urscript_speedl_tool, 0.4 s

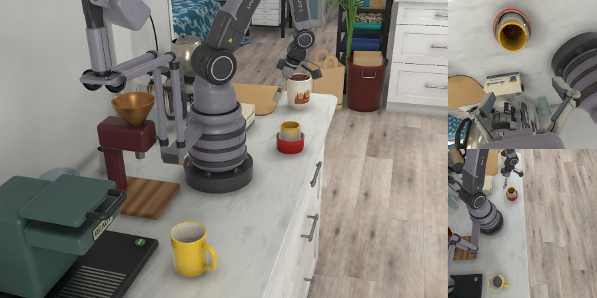R 143 595 1479, -35 93 10, -26 0 -96, 92. Camera 776, -2 46 89, 100 4 0

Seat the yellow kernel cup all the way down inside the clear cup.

speedl(in_tool([-0.009, 0.000, -0.008, 0.00, 0.00, 0.00]), a=5)
rq_move(0)
